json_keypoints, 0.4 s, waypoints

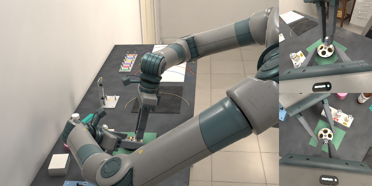R 539 -14 898, 20 15 -97, 46 -88 -4, 22. L 564 7 874, -39 -75 -53, -89 46 0, 75. Base. Camera 85 1085 1650, 33 -83 -45, -94 -34 -7
{"right": {"points": [514.8, -31.9, 1014.2, 529.6, 5.1, 899.0, 549.1, -32.2, 897.3]}, "left": {"points": [610.3, 96.8, 938.0, 521.6, 28.3, 874.1, 605.7, -15.0, 873.9]}, "base": [0.0, 0.0, 0.000]}

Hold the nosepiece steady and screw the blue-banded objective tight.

{"right": {"points": [514.3, -31.7, 1014.0, 550.0, 1.4, 902.8, 528.7, -27.8, 893.5]}, "left": {"points": [609.4, 96.8, 937.7, 524.0, 26.6, 873.8, 601.7, -13.5, 873.7]}, "base": [0.1, -0.1, 0.000]}
